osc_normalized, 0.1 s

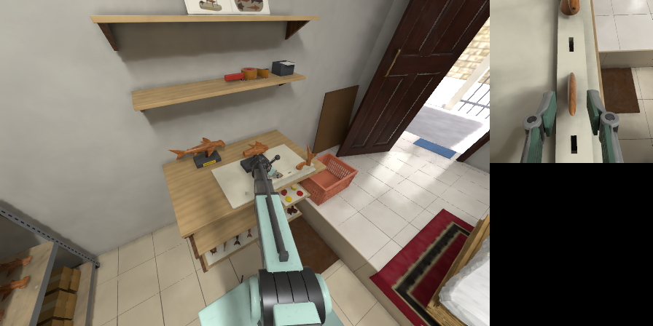R 596 -425 98, 1 -71 -70, -100 -1 0, 36. Base. Camera 28 130 877, 65 -36 -67, -48 -88 0

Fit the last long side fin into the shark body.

[-0.002, -0.024, -0.022, 0.000, 0.000, 0.000, 0.24, 0.000, 0.000, 0.000]
